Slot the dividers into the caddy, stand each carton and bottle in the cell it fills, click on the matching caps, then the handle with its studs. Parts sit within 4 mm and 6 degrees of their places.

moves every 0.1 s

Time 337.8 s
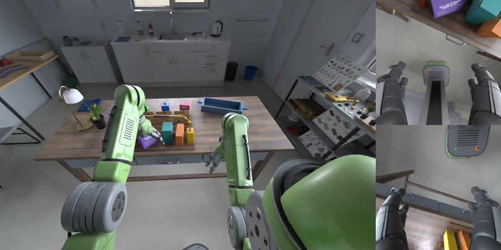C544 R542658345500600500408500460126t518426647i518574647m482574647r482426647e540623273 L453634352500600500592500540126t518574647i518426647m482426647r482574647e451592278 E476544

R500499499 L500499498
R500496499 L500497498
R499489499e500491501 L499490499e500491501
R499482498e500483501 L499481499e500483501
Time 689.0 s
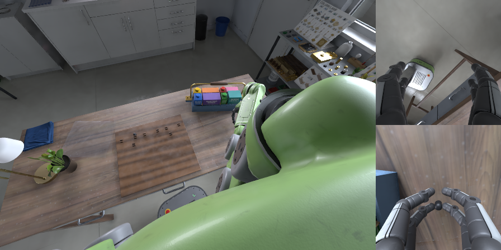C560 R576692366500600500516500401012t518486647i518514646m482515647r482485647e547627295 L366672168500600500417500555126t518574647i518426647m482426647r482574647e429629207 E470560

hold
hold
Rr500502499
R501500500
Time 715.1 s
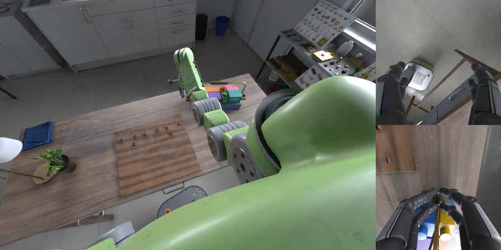C560 R496676404500600500471500596001t518492647i518509647m482509647r482491647e519618330 L366671167500600500417500555126t518574647i518426647m482426647r482574647e430627207 E470560

R501500499t500504500i500495500m500495500r500505500
R501502499t500508496i500489495m500489495r500511495
R501504499t500519489i500473484m500474484r500527484
R501504500t500514493i500480490m500481490r500520490
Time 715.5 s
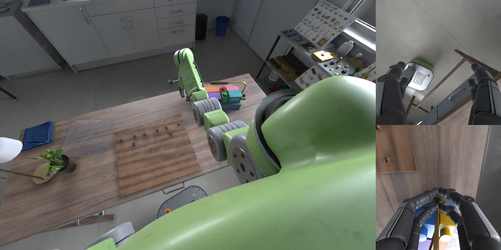C560 R496677404500600500471500596000t518495646i518506646m482505646r482495646e519619330 L366671168500600500417500555126t518574647i518426647m482426647r482574647e430627207 E470560

R501505500t500506498i500491496m500492497r500509496
R501507500t500502499i500495498m500496499r500504498
R501508499i500495498m500497499
Ri500495498
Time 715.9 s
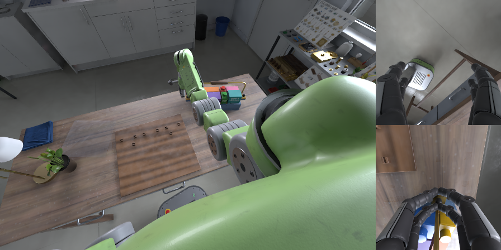C560 R496677405500600501471500596000t518494647i518506647m482504645r482493646e518619331 L366671168500600500417500555126t518574647i518426647m482426647r482574647e429627208 E470560

Rt500503498m500498499
R502504499i500496498r500505498
R502500499m500499499
R502498499
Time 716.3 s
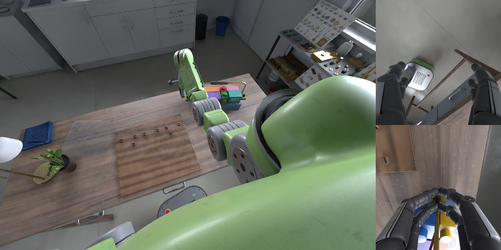C560 R496677404500600500471500596000t518494646i518507647m482505645r482493646e519619330 L366671168500600500417500555126t518574647i518426647m482426647r482574647e430627207 E470560

R501497499
R501497499t500498499i500500499m500502500r500500499
R501497499t500491500i500508500m500509501r500491500
Rt500486501i500514501m500514501r500486501
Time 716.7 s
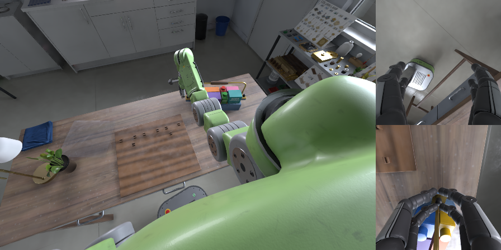C560 R496676404500600500471500596002t518491646i518508646m482509646r482491646e519619330 L366670167500600500417500555126t518574647i518426647m482426647r482574647e430627207 E470560

Rt500489501
Ri500507500
R501501500m500502500r500498500
R501504499
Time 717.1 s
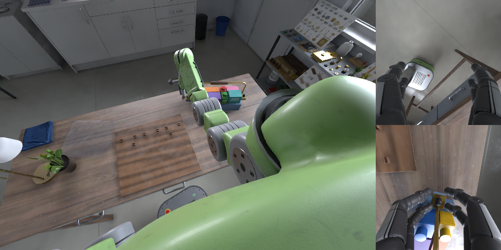C560 R496677404500600500471500596024t518480647i518520647m482520646r482480647e519619330 L366671167500600500417500555126t518574647i518426647m482426647r482574647e430627207 E470560

R501508499t500501500
R501509499i500499500m500499500r500501500
R501508499
R501505499m500499500
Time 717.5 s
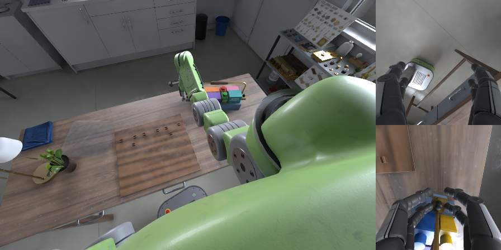C560 R496680404500600500471500596023t518481647i518519647m482519646r482481647e519619330 L366671167500600500417500555126t518574647i518426647m482426647r482574647e430627207 E470560

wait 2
Rt500503500i500497500m500498500r500503500
Rt500505500i500495500m500495500r500505500
Rt500502500i500498500m500498500r500502500
Rt500506498i500491497m500491497r500510497
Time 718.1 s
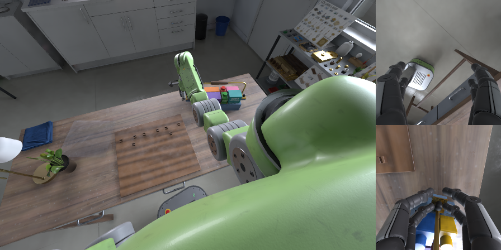C560 R496680404500600500471500596015t518485647i518516647m482516646r482484647e519620330 L366671167500600500417500555126t518574647i518426647m482426647r482574647e430627207 E470560

Rt500512495i500482493m500482493r500518493
R501498499t500514494i500480491m500479491r500521491
R501496499t500496502i500506503m500500501r500499501
R501495499t500493503
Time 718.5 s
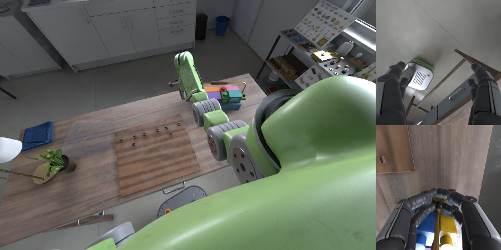C560 R496680403500600500471500596000t518492644i518505643m482515646r482486646e519620329 L366670167500600500417500555126t518574647i518426647m482426647r482574647e430627206 E470560

R501494499
Rm500498500
hold
hold
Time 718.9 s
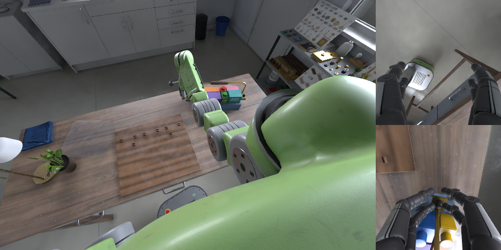C560 R496679404500600500471500596012t518486646i518514647m482515647r482485647e519619330 L366671167500600500417500555126t518574647i518426647m482426647r482574647e430627207 E470560

Rt500497500i500503500m500501499r500498499
Rt500494500i500507500m500506499r500495499
Ri500506500
Rm500504500r500496500
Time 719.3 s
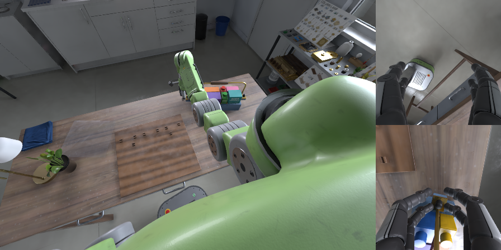C560 R496679403500600500471500596023t518480646i518519647m482520646r482481646e519619330 L366671167500600500417500555126t518574647i518426647m482426647r482574647e430627207 E470560

hold
R501499500
hold
hold
hold
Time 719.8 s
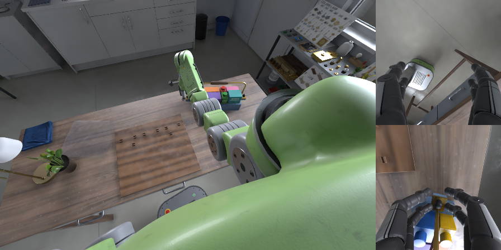C560 R496679404500600500471500596024t518480646i518520647m482520646r482480646e519619330 L366671167500600500417500555126t518574647i518426647m482426647r482574647e430627207 E470560

R501487498t500495500i500505500m500505500r500495500
R500475496t500497500i500503500m500503500r500497500
R498471488500498500500t500493500i500507500m500507500r500493500
R495474477500497500500t500497500i500503500m500503500r500497500
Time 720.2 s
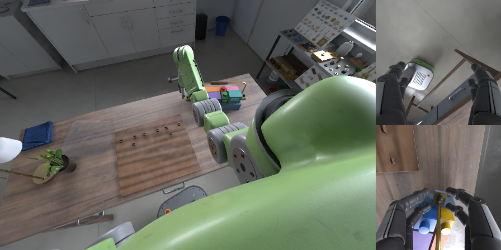C560 R496671401500600500470500595033t518476646i518524647m482524646r482476646e519619328 L366670167500600500417500555126t518574647i518426647m482426647r482574647e430627206 E470560

R492478465500495500500t500493500i500507500m500507500r500493500
R490482456499494500500t500498500i500503500m500503500r500497500
R489484452499494500500t500493500i500507500m500507500r500493500
R489485454499494500500t500489500i500511500m500511500r500489500
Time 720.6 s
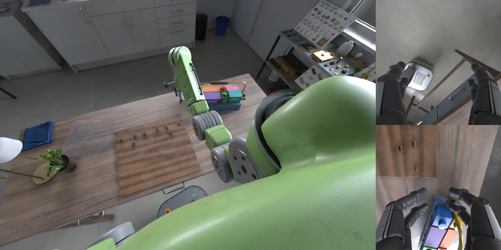C560 R491662385499600501463498593045t518470646i518530647m482530647r482470647e519623316 L366671167500600500417500555126t518574647i518426647m482426647r482574647e430627207 E470560

R491487459499494499500t500485500i500515500m500515500r500485500
R492490466498495499500
R494496475498496500500
R497501483
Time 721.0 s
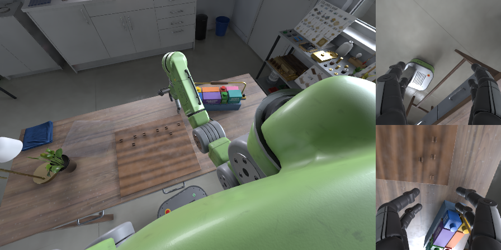C560 R488658370500600501456499590073t518455647i518544647m482544647r482456647e520623305 L366671168500600500417500555126t518574647i518426647m482426647r482574647e430627207 E470560

R499503491499499500500
hold
R501500499
hold
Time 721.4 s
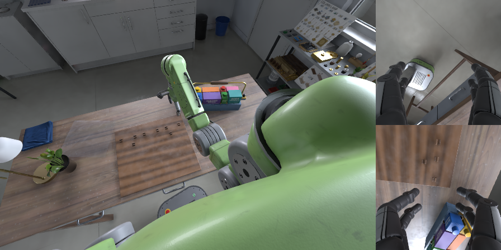C560 R487659368500600500455499589074t518455646i518545647m482545647r482455647e520624303 L366671168500600500417500555126t518574647i518426647m482426647r482574647e430627207 E470560

hold
hold
hold
hold
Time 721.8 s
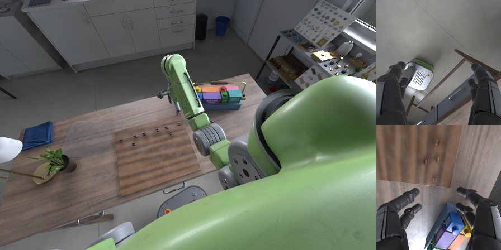C560 R487659368500600500455500589074t518455646i518545647m482545647r482455647e520624304 L366671168500600500417500555126t518574647i518426647m482426647r482574647e430627207 E470560

hold
hold
hold
hold
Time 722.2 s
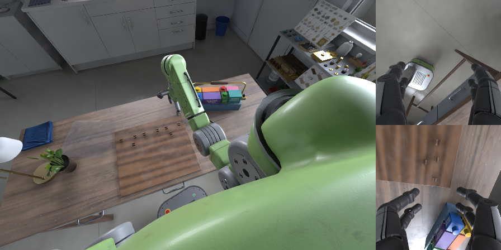C560 R487659368500600500455500589074t518455646i518545647m482545647r482455647e520624304 L366671168500600500417500555126t518574647i518426647m482426647r482574647e430627207 E470560

done
